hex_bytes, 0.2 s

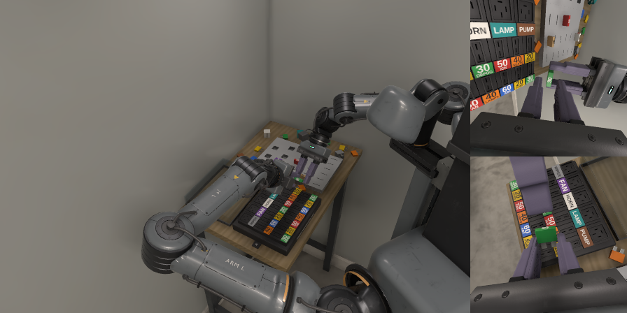R 170 827 866, -43 77 -47, -73 1 69, 28. L 131 794 826, 52 65 56, 44 -76 47, 22. Base. Camera 948, -4 64 77, 100 7 0

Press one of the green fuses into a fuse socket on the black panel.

80A8038047F880F7F4BEE800800800800800800C43800800800
